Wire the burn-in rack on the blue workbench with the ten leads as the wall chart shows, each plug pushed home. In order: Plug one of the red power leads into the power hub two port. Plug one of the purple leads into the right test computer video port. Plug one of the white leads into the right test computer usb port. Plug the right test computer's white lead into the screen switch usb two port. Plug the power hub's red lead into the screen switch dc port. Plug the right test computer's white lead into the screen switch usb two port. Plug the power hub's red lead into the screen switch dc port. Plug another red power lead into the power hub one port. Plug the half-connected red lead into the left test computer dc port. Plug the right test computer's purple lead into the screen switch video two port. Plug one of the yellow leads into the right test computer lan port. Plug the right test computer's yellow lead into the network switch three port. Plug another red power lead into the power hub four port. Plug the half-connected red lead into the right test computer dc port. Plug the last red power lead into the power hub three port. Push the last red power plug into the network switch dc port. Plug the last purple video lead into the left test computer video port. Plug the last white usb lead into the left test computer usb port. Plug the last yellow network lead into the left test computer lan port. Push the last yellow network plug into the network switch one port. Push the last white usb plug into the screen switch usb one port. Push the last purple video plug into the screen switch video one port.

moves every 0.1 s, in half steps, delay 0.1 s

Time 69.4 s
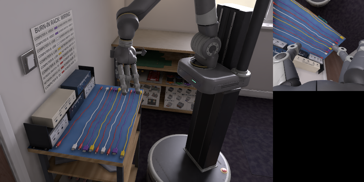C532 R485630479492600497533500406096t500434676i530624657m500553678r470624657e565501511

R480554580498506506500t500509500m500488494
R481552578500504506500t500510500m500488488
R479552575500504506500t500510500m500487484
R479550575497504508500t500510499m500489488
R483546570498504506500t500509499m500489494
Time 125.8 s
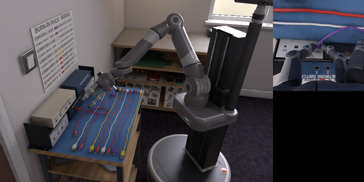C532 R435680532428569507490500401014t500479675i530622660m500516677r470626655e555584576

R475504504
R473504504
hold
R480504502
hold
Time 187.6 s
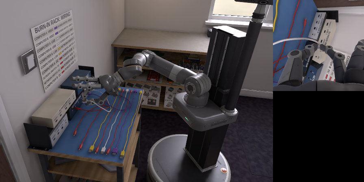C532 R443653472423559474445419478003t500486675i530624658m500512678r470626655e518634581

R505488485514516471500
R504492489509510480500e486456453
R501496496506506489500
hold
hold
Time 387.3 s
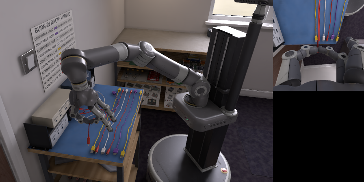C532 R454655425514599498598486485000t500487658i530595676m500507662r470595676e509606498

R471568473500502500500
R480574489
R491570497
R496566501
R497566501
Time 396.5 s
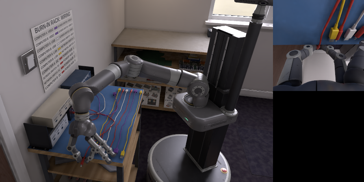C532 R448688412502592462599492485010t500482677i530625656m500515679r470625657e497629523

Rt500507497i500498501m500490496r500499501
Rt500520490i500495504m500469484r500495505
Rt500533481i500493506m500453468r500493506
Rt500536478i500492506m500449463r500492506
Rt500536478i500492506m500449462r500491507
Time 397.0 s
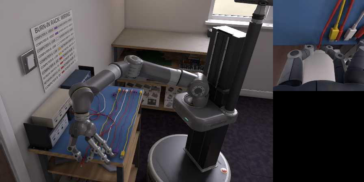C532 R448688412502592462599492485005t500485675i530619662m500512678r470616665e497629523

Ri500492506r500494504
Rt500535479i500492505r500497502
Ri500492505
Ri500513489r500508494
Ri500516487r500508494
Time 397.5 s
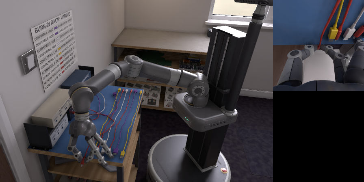C532 R448688412503592462598491485004t500485675i530616664m500513678r470606671e497629523

Ri500515487r500508494
Rr500508494
Ri500499501r500508494
Rr500508494
Ri500499501r500508494
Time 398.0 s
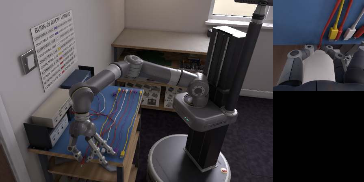C532 R448688412502592462599492485004t500485675i530628654m500513678r470611668e497629523

hold
hold
hold
R501476504
R500450506499502502500
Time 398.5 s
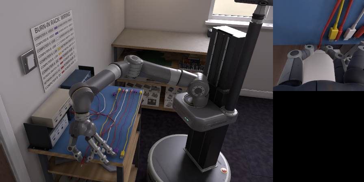C532 R448686412502592462599491485004t500485675i530626655m500513678r470616665e497628523

R500428506499502504500
R502418507499502504500e513460504
R498406518497514503500e517458518
R496406532493528502500e521456539
R492438548494542500500e523462558
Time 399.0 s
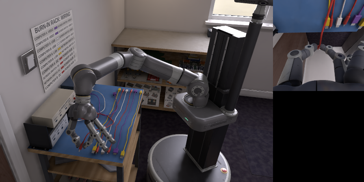C532 R447663417494591459596494474004t500485675i530626656m500513678r470616664e501617528

R489474559494554500500e522472568
R487492563496560501500e525478570
R489498566496560501500
R487500563496558501500
R487500563495558503500
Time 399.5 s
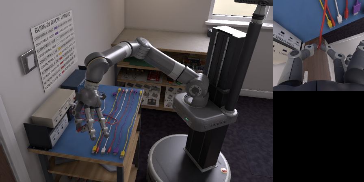C532 R443660434472589464568492427004t500485675i530626656m500513678r470616664e509609546

R488500561497560503500e531468533
R488500561497560503500e527470521
R486502561497560503500e527466513
R488504561498560506500e528466505
R491518554497554516500e526470504
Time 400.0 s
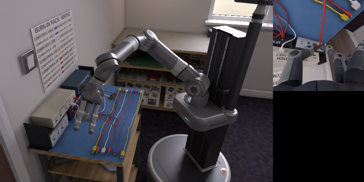C532 R439660452452586483517490402004t500485675i530626656m500513678r470616664e517600552

R490536543498544527500e521474501
R486554529500532532500e507486492
R481562519503520528500e491500482
R475560511504510518500
R471552505505502510500
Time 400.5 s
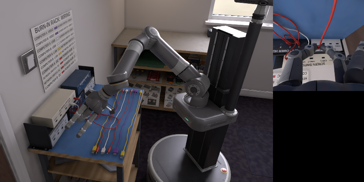C532 R434673460431572499492491401004t500485675i530626656m500513678r470616664e517598549

R472542503504500506500
R476532503503500503500
R489518503
hold
hold
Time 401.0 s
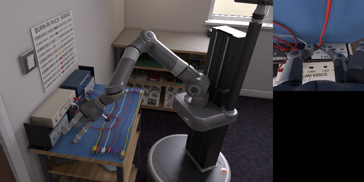C532 R429681461429570501492493401004t500485675i530626656m500513678r470616664e514601547

R500500500
hold
hold
R487500500501498503500
R476502503501496504500
R475502504501496504500e492516506
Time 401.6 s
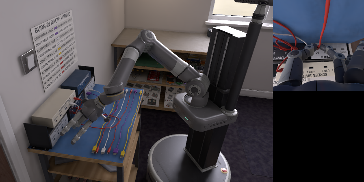C532 R426681461428569500494493400004t500485675i530626656m500513678r470616664e513602547

R478500503
R480500502
R480502502
R476502503
R473504504
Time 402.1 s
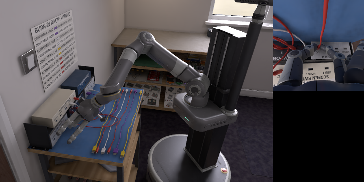C532 R422681461427569500495494400004t500486675i530626656m500513678r470616664e512604547

R475502504
hold
hold
R489502501
R494502500
R500502500
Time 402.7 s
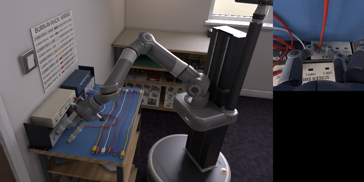C532 R422681462427568499495494400004t500486675i530626656m500513678r470616664e512604547

R504500499
hold
hold
Rt500493501i500499501m500497497r500509492
Rt500491501m500508500
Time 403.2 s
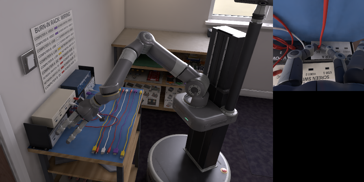C532 R422681462427568499495493400005t500484675i530626656m500513678r470617664e512604547

R503500499t500491501i500499501m500509500
Rt500494501m500509501
R507492498t500499501m500502501r500505496
R520478498t500502500m500498500
R538462494m500497500r500502498e520474504
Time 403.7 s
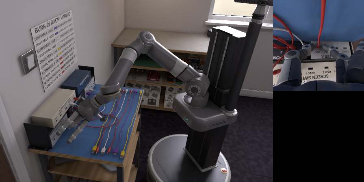C532 R424679461427568499495493400020t500477676i530625656m500521678r470624658e514602547

R556450491e528464505
R564444490501504490500e532458498
R564436490504506476500e530458487
R554438489503508465500e520466477
R544444489503512459500e509476467
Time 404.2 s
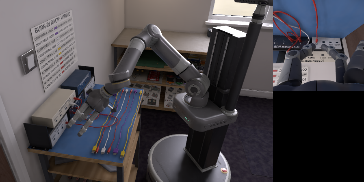C532 R440664459438578503490496401017t500479676i530625657m500519678r470624657e521592546

R532454492502510461500
R521466492500508468500
R514480496501506479500
R505492497
hold
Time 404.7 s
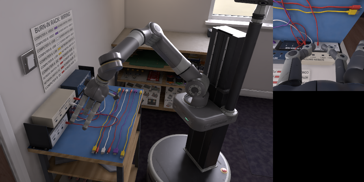C532 R447656457458591507484500401017t500479676i530625657m500519678r470624657e521589540

hold
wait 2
Rt500497502m500503502
Rt500480507m500520506
Rt500459507m500546506
Rt500442501m500561499
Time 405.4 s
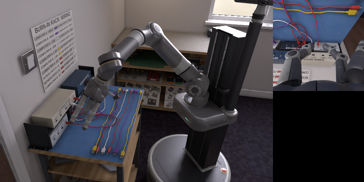C532 R446656457458591507484500401055t500462682i530625657m500539684r470624657e521589540

Rt500448495m500551494
hold
Rt500481494
hold
hold
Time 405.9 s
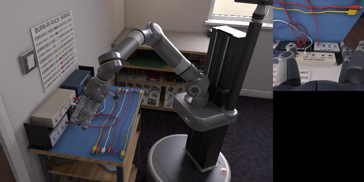C532 R446656457458591507484500401153t500410677i530625657m500590679r470624657e521589540

R503500511499504497500t500506499m500492500
R506502525497510497500t500511499m500489500
R508504539497514495500m500490499
R512506546498516493500t500508499m500491499
R513506555496520492500t500507499m500490499e512502534
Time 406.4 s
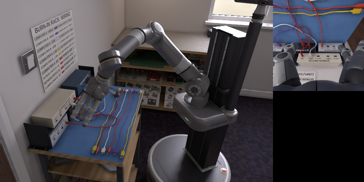C532 R448657465462592509474499403133t500420676i530625657m500577678r470624657e524588544

R513504561494522492500t500507500m500489500
R515506564494524492500t500507500m500488500
R515504562494524492500t500507500m500488500
R515502564495524490500t500507500m500488500
R514502566495524490500t500508499m500488500e519502538
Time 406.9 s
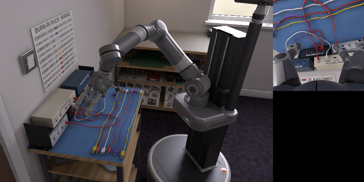C532 R453658482472595511453496412105t500430676i530625657m500558678r470624657e530588555

R515502564494524492500t500508500m500488500e520506542
R515502564494524494500t500509500m500488495e524504542
R517500564494524494500t500509500m500488489
R516500566492524493500t500510499m500487483
R514500566492524493500t500510499m500489487
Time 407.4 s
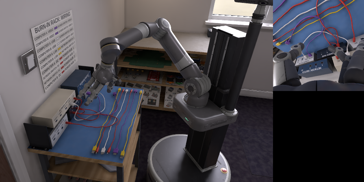C532 R458658502481598509432493427068t500444676i530625657m500535664r470624657e537589567

R514500566492524493500t500510499m500490493
R517502564492524493500t500512491m500490498e529510539
R517504564494522494500t500512487m500488500e529514541
R515510564493522496500t500512484m500489500
R515516564491524495500t500511489m500495500
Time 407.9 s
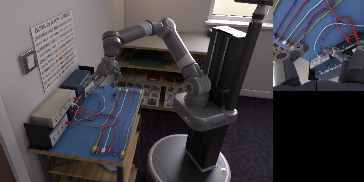C532 R462660518486599505419492442037t500461663i530625657m500521660r470624657e546592579

R515520562491522497500t500509495m500496500
R514524559492522497500t500507499
R515528558492522497500t500505500
R513532557492520497500t500505501e529528539
R512534552492518497500t500507500e525532538
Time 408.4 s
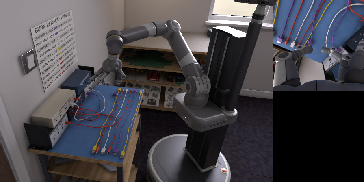C532 R466667535489599499408490462023t500472658i530625657m500517660r470624657e555598590

R510534546494516498500
R508538528496510499500t500506500
R504538512t500501500
R501530503t500502499i500498501m500496498r500499501
R500522500t500503500i500499500m500501500r500500499
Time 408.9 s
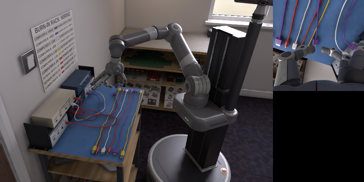C532 R467677542490599497405490469016t500478658i530624657m500517660r470624657e558603595

Rt500502499i500499501m500497499r500499501
Rt500502500i500502499m500502501r500501499
R500500500
hold
Rm500501500
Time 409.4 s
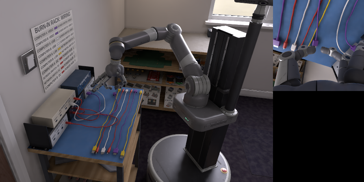C532 R467678542490599497405490469014t500480658i530624658m500517660r470624657e558604595

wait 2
R503496499500516500500
R503494499500532500500e501496498
R503490499500546500500
R503490499500556500500
R503488499500562500500e499486489
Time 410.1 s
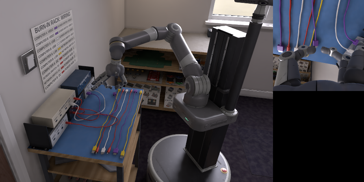C532 R468677542490599499401490497014t500480658i530624658m500517660r470624657e558601594

R503488499500564500500e497488491
R503490499500564500500e497486489
R504492499500564500500e496486486
R504494499500564500500e494488487
R503496499500564500500
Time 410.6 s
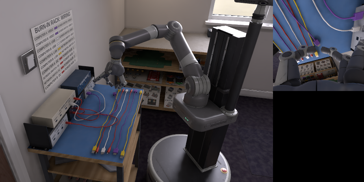C532 R469674542491599506417490555014t500480658i530624658m500517660r470624657e557598591

R503498499500564500500
R503498499500564500500e489492488
R503500499500564500500
R503500499500564500500
R503500499500564500500e490496491
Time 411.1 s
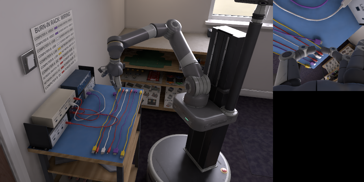C532 R470674541496599509465490593014t500480658i530624658m500517660r470624657e555595587

R504500501500564500500
R504500501500562500500e490498492
R503498499502562501500
R503502499500564500500e489502494
R502502501500564500500
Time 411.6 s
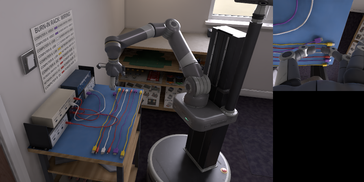C532 R470673541502599510526489596014t500480658i530624658m500517660r470624657e552594585

R502504501500564500500e492504499
R503504499500564500500
R504508501500564500500e494508504
R504510501500564500500e496510507
R502512501500564500500e497510508
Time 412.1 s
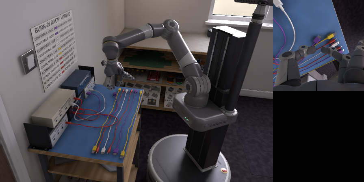C532 R471675541508599507578490562014t500480658i530624658m500517660r470624657e551596586

R502514501500560500500e499510508
R503510499500538500500
R503504499500518500500
R502502501500510500500
R502502501500508500500
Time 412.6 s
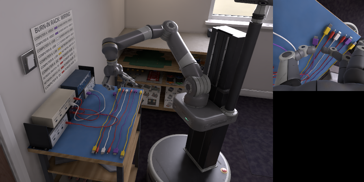C532 R472677541510599503595489528014t500480658i530624658m500517660r470624657e551597587

R500502500500508500500
R500502500500508500500
R500502500500508500500
R500502500500510500500
R501502498500508500500
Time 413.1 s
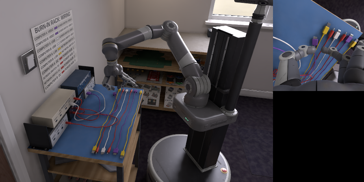C532 R472678541510599502597489520014t500480658i530624658m500517660r470624657e551598587

R504506495499506497500e506460468
R505506497499506497500e516418427
R499498502501512503500e523408413
R499498504501518504500e518432428
R499502502499522502500e513446430
